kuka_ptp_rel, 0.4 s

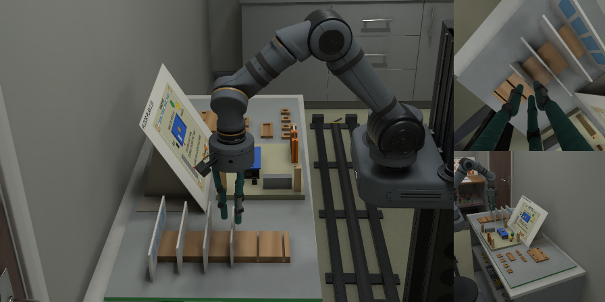R joints -80 69 29 101 -15 58 83, 451 225 118, 0 1 -100, 100 3 0, 28. Torso joints 702. Base. Camera 342 1436 958, 9 -87 -48, -100 -8 -4

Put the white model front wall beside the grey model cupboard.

PTP_REL {A1 -0.79, A2 0.91, A3 2.56, A4 1.16, A5 1.36, A6 -4.45, A7 1.17}
